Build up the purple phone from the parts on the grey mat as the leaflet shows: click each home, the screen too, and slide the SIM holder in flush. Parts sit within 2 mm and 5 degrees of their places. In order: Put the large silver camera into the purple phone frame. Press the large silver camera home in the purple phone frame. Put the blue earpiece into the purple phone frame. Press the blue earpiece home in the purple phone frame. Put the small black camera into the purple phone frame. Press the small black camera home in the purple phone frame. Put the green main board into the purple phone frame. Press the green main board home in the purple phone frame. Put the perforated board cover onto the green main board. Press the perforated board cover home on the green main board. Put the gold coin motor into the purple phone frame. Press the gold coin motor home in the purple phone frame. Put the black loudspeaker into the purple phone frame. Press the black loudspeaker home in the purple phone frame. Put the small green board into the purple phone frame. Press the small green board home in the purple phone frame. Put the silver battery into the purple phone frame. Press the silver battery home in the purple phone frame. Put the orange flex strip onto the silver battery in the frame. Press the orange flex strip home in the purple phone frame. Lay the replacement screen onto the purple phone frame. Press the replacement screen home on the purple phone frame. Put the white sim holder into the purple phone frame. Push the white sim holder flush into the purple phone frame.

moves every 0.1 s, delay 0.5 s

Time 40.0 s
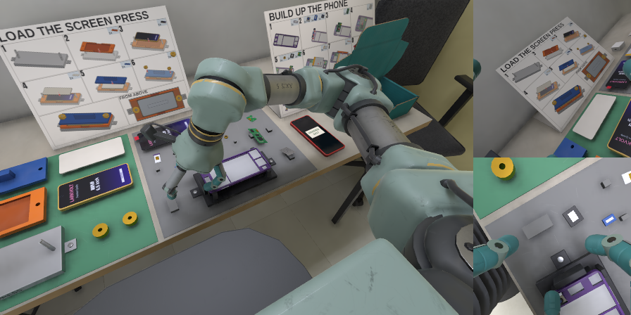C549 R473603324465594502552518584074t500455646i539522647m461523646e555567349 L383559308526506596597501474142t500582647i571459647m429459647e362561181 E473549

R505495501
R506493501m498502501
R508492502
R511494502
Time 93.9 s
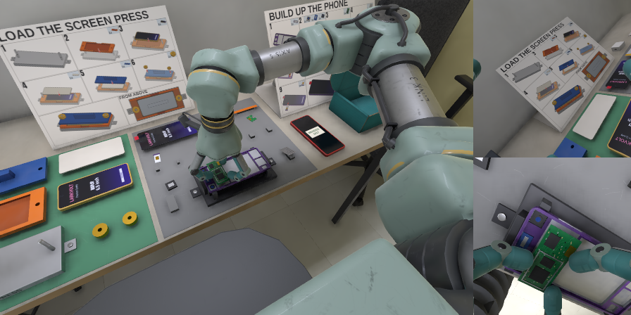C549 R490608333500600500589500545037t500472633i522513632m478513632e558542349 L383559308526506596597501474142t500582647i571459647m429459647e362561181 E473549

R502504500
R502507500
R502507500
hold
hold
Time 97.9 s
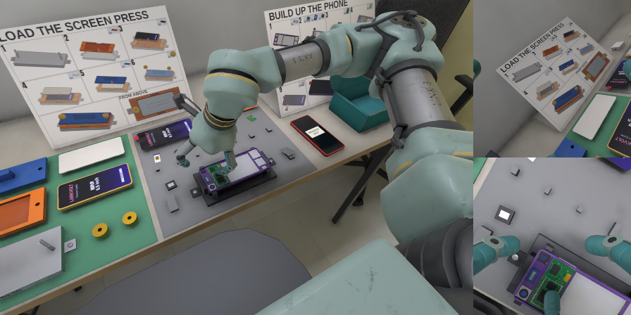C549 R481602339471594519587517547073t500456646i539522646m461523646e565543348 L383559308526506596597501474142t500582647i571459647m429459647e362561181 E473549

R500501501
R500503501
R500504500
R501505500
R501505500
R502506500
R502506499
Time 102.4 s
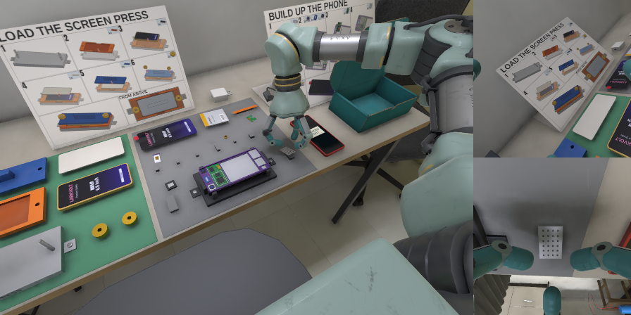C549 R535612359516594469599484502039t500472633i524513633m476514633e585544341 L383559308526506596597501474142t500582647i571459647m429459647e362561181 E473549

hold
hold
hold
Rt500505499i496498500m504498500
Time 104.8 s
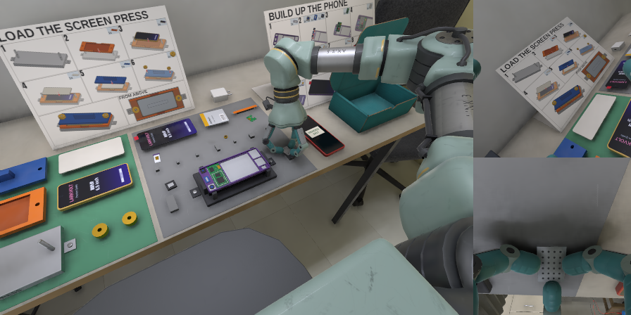C549 R535618359515594470599485501023t500479632i516510632m484509632e586547341 L383559308526506596597501474142t500582647i571459647m429459647e362561181 E473549

hold
hold
hold
hold
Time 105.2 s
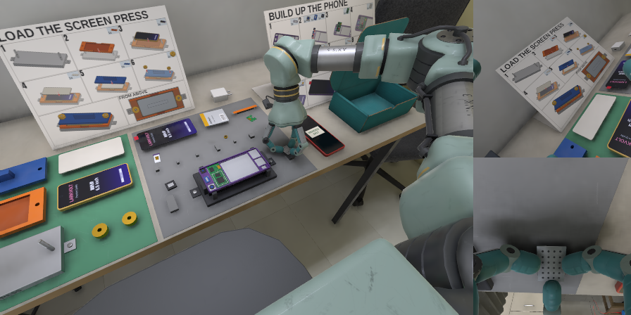C549 R535617358515594470599485501023t500479632i516509632m484509633e586546341 L383559308526506596597501474142t500582647i571459647m429459647e362561181 E473549

R498493498
R494486495
R485479489501500500500
R476477483502500501500
R464478475505500502500
R454480469508501504500
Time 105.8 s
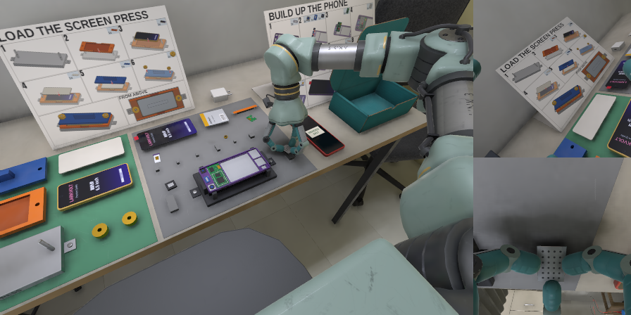C549 R535616358515594470599485501023t500479632i516510632m484509633e586546341 L383559308526506596597501474142t500582647i571459647m429459647e362561181 E473549

R447484464512502505500
R443488461514502507500
R442492460515502508500
R443495461514502508500
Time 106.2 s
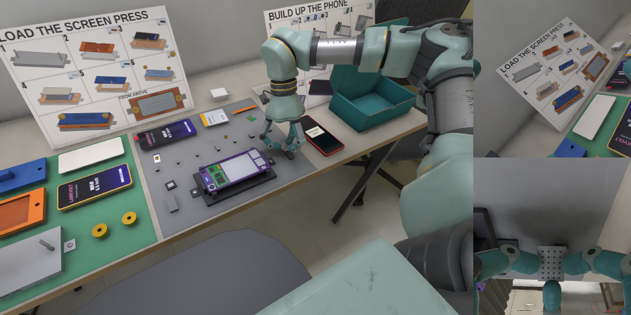C549 R530611355515595471599485500023t500479632i516510632m484509633e583543342 L383559308526506596597501474142t500582647i571459647m429459647e362561181 E473549

R448499464512502507500
R455502469510502506500
R465506475507502505500
R474507482
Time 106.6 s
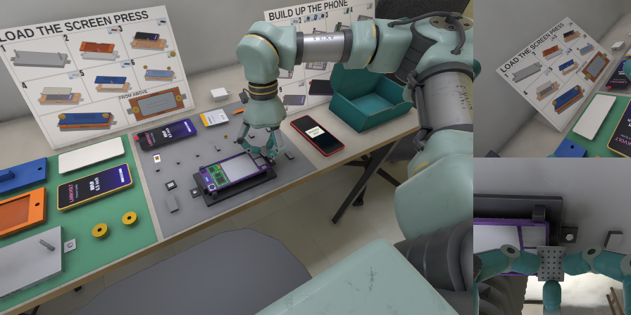C549 R512606345509598484599490497023t500479632i516510632m484509633e575543345 L383559308526506596597501474142t500582647i571459647m429459647e362561181 E473549

R485506489
hold
hold
hold
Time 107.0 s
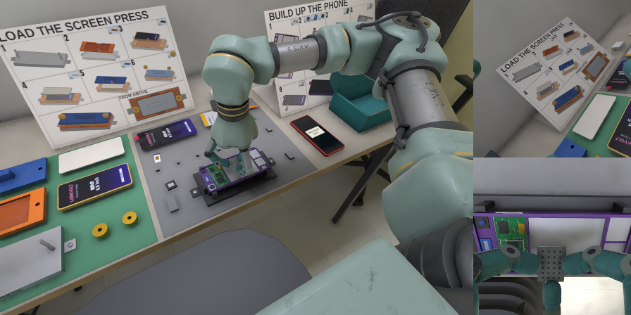C549 R495606334502600498600498495023t500479632i516510632m484509633e562544349 L383559308526506596597501474142t500582647i571459647m429459647e362561181 E473549

hold
R502500499500499500500
R502501499500498500500
R502503499
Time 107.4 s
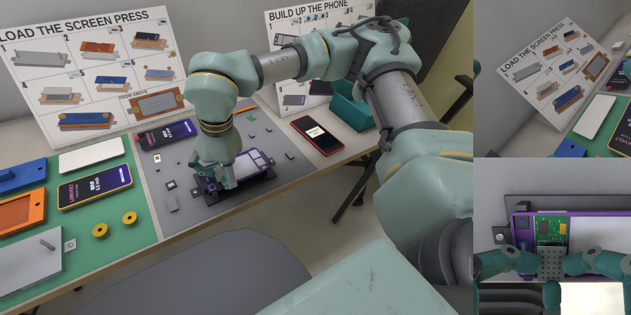C549 R490608330500600500600500494023t500479632i516510632m484509633e557546350 L383559308526506596597501474142t500582647i571459647m429459647e362561181 E473549

R502504499500498500500
R502506499
R502506499
R502505499
hold
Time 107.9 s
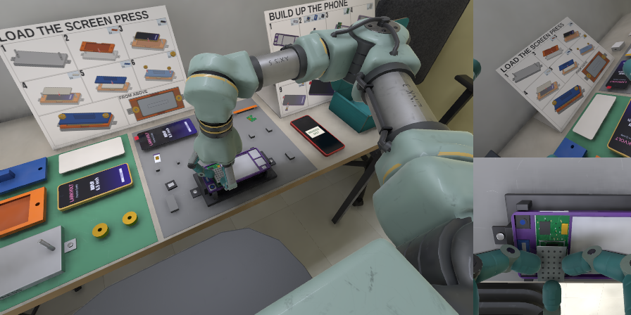C549 R490608330500600500600500495023t500479632i516510632m484509633e557546350 L383559308526506596597501474142t500582647i571459647m429459647e362561181 E473549

hold
hold
hold
Rt500501500i499499499m501500499
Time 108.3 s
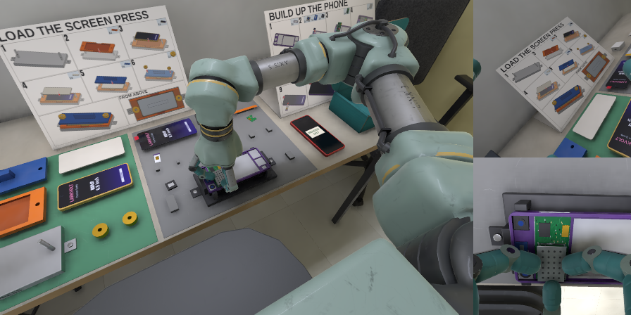C549 R490611330500600500600500496023t500479632i516510632m484509633e557547350 L383559308526506596597501474142t500582647i571459647m429459647e362561181 E473549

Rt500497500i503502500m497502500
Rt500495500i506503500m494504500
Rt500494500i507504500m493504500
Ri505503501
Rm496502500
Rm499501500
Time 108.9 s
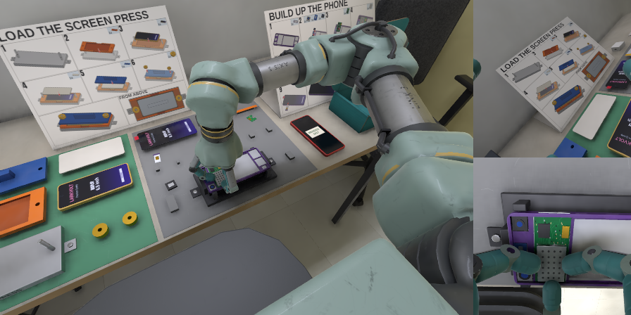C549 R490611330500600500600500496023t500479632i516510632m484509632e557548350 L383559308526506596597501474142t500582647i571459647m429459647e362561181 E473549

hold
hold
R501498500
R501493501m501499501
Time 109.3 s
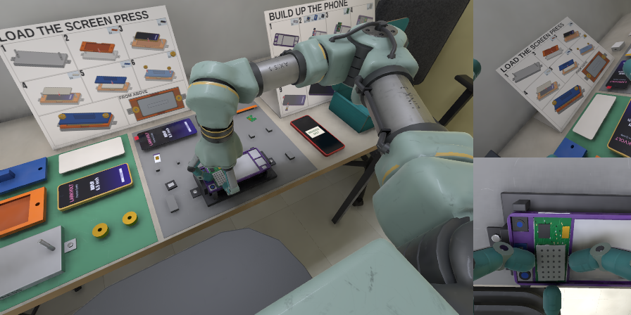C549 R490611330500600500600500496037t500473632i523513633m477513632e557548350 L383559308526506596597501474142t500582647i571459647m429459647e362561181 E473549

R500487502501500501500
R498480506503500502500
R495477510506500503500
R494477513510500506500
R493481514514500508500
R494486513516500509500
R495490511517500509500
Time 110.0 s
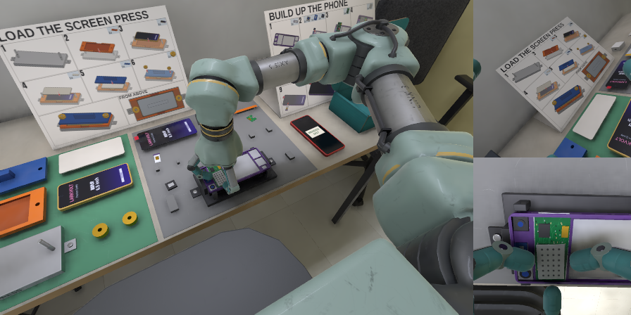C549 R490609331500600500600500496037t500473632i523514633m477513633e558546350 L383559308526506596597501474142t500582647i571459647m429459647e362561181 E473549

R496494509516500508500
R497496507513500507500
R498498505509500505500
hold
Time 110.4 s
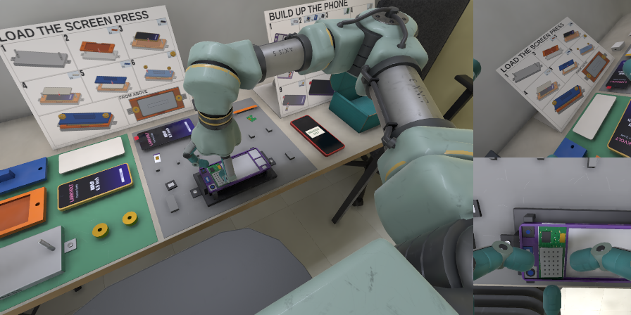C549 R488602335494599512600507496037t500473632i523514633m478513633e559541349 L383559308526506596597501474142t500582647i571459647m429459647e362561181 E473549

hold
hold
hold
R501500499t500494502i507504503m492504503
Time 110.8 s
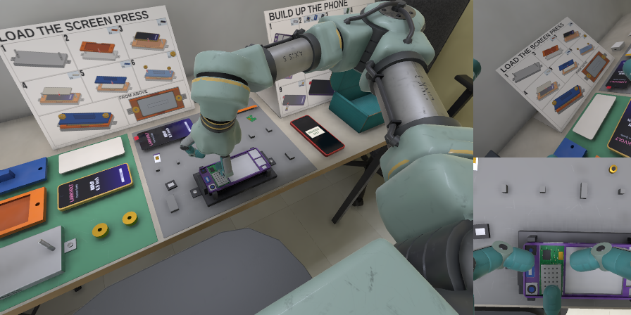C549 R486600339485595528599516498037t500473632i523514633m478513633e559540349 L383559308526506596597501474142t500582647i571459647m429459647e362561181 E473549

R501501499t500490508i515508513m485509513
R501502499t500484514i513507512m486508512
R501502500t500488511i510505509m490506509
Ri504502503
R502501500
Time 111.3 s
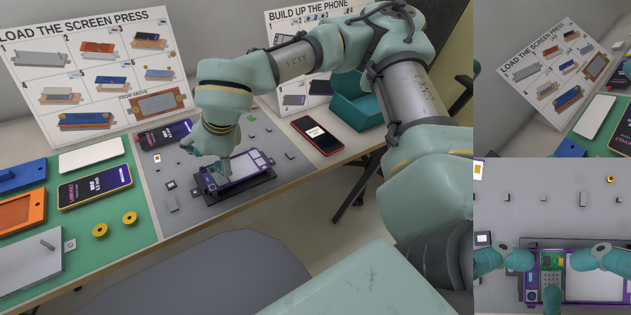C549 R485600339484594531598517499037t500473632i523514633m478513633e559540349 L383559308526506596597501474142t500582647i571459647m429459647e362561181 E473549

R502500499
Rt500498500
hold
Rt500499500
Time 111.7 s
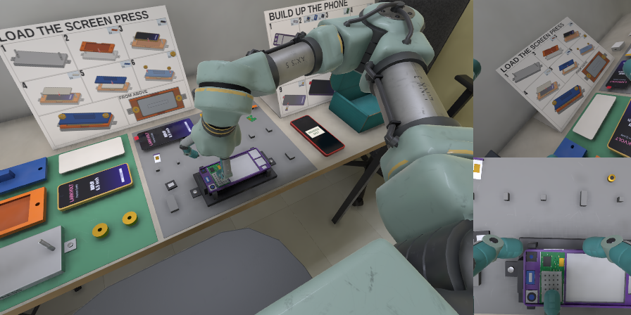C549 R485601339484594531598517499071t500457646i538522646m462522646e559541349 L383559308526506596597501474142t500582647i571459647m429459647e362561181 E473549

R500499500
R500501500
R499502500
R500504500
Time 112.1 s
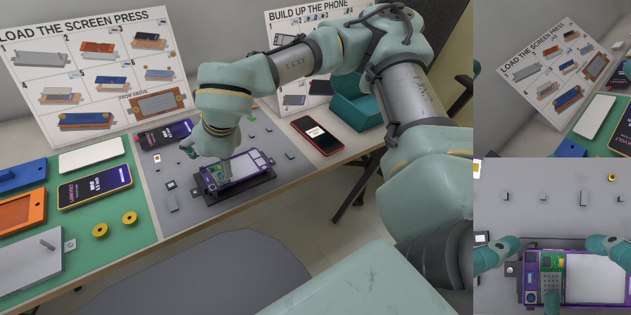C549 R485601339484594531598517499074t500455647i539522646m461523647e559541349 L383559308526506596597501474142t500582647i571459647m429459647e362561181 E473549

R500504500
R501504500
R501505500
R502505499
R501506500
R501507500
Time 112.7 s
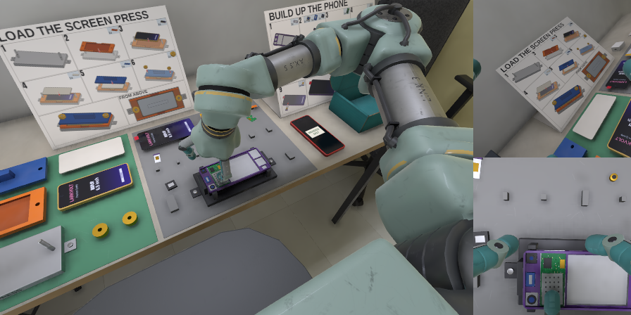C549 R485602340484594531598517499074t500455646i539522646m461523647e559542349 L383559308526506596597501474142t500582647i571459647m429459647e362561181 E473549

R501507501m498501501
Rm497501501
Rm496502502
Rm495502502
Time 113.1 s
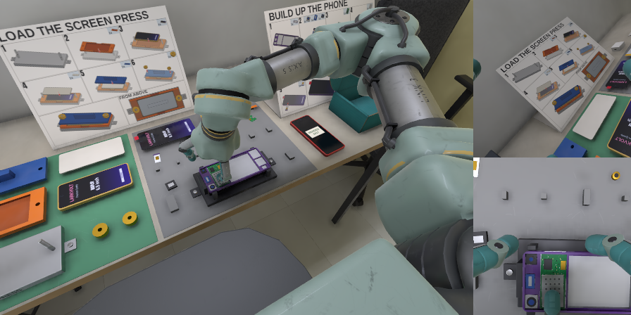C549 R485604340484594530599517499073t500455646i539522646m463522646e558542350 L383559308526506596597501474142t500582647i571459647m429459647e362561181 E473549

Rm494502503
Rm494503503
R501503502t500504497i496498497m501499497
R502494505500500500500t500509492i490494488m509494488
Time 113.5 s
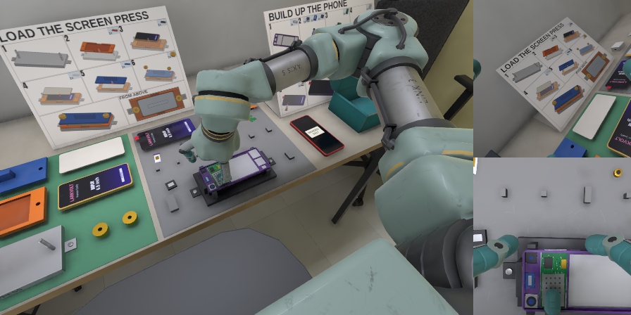C549 R485604340484594530599517499072t500455646i539522646m464521645e558543350 L383559308526506596597501474142t500582647i571459647m429459647e362562181 E473549

R502485511499501500500t500512488i489494487
R505483526494503498500t500511489i491495490m509494491
R508491543490506496500t500508494i491495496m509495497
R511504558485508494500t500505498i491495499m508495499
R512514565484508494500t500503499i490494499m505497499
R512519563484508494500t500505500i495497500m505497500
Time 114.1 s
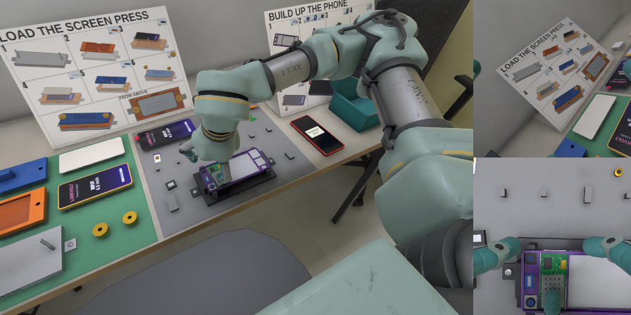C549 R485604340485594529599516499057t500462641i531518639m470518638e559542349 L383559308526506596597501474142t500582647i571459647m429459647e362561181 E473549

R511520557486508494500t500506500i496498500m504498500
R509519546489507495500t500506500m504498500
R507517536492505496500t500504500
R505512522495503497500t500504500
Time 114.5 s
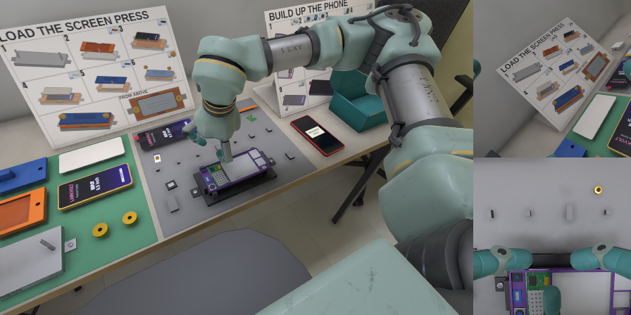C549 R487602354491598519599511491035t500472633i521512633m479512633e563542349 L383559308526506596597501474142t500582647i571459647m429459647e362561181 E473549

Rt500502498i495497497m505497497
Rt500502500i500500499m500501500
Rt500501500i501500500m499501500
hold
